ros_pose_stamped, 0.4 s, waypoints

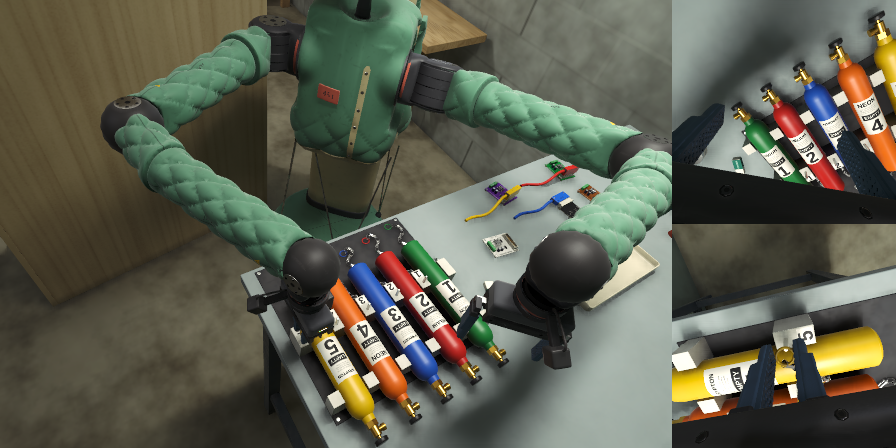R 843 112 87, 0 0 -100, -70 -71 0, 19. L 826 426 222, 0 0 -100, 0 -100 0, 110. Camera 1208 184 832, -65 -8 -76, -26 96 12
right_pose: {position: {x: 0.8433, y: 0.1119, z: 0.0865}, orientation: {x: -0.926, y: 0.378, z: 0.001, w: 0.001}}
right_gripper: {position: 0.0186}
left_pose: {position: {x: 0.8257, y: 0.4259, z: 0.2221}, orientation: {x: -1.000, y: 0.000, z: 0.001, w: 0.000}}
left_gripper: {position: 0.1100}

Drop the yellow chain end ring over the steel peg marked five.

right_pose: {position: {x: 0.8424, y: 0.1112, z: 0.0708}, orientation: {x: -0.926, y: 0.378, z: 0.001, w: 0.001}}
right_gripper: {position: 0.0000}
left_pose: {position: {x: 0.8261, y: 0.4256, z: 0.2219}, orientation: {x: -1.000, y: 0.000, z: 0.000, w: 0.001}}
